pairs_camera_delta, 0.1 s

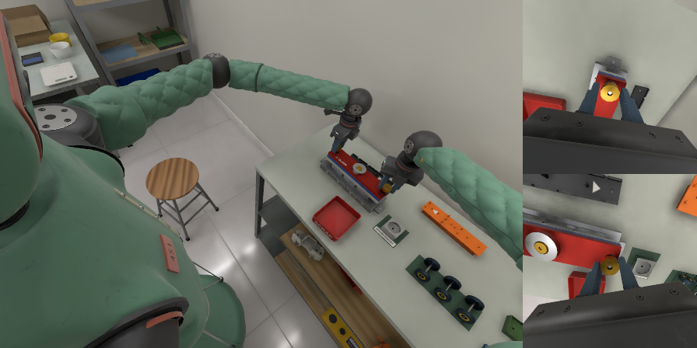R 439 46 815, -3 59 81, 89 39 -24, 31. L 303 -108 922, -4 59 81, 76 -50 40, 37. Base. Camera 788, 3 -59 -81

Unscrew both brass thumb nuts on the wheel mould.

R: position x=+0 y=+0 z=+0 rotation rx=+0.0 ry=+0.3 rz=+0.4 grip=+11 | L: position x=-1 y=+1 z=+0 rotation rx=+0.0 ry=+0.6 rz=+0.8 grip=+5 | base forward=+0 left=+0 turn_left=+0.0
